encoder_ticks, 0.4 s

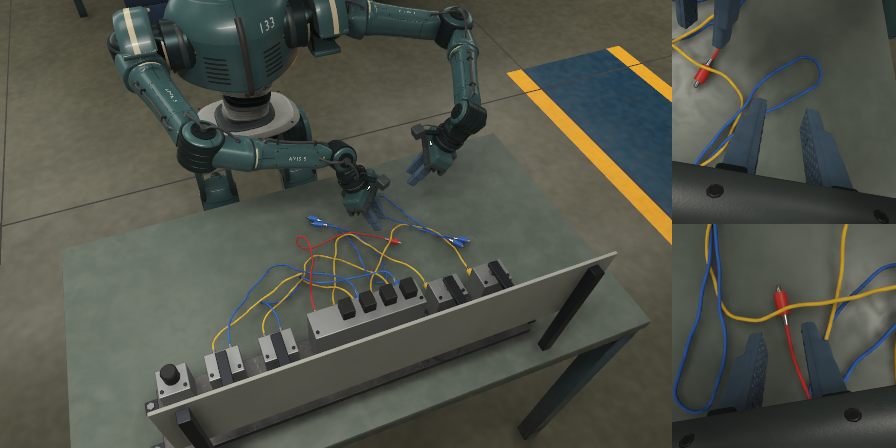R joints 82 -12 -109 75 63 -50 51, 436 218 74, 32 38 -87, 76 -64 0, 28. L joints 57 75 -65 101 110 -84 -90, 380 325 141, -17 -46 -87, -93 36 0, 28. Torso joints 485. Base. Camera 1151 -148 1056, -59 21 -78, 34 94 0
2980,1909,809,2902,2760,1475,2631,28,2698,2902,1306,3193,3300,1097,1021,28,485,0,0,2048

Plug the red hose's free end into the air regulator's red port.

2969,1903,806,2886,2755,1488,2621,28,2680,2942,1308,3172,3310,1053,899,28,485,0,0,2048
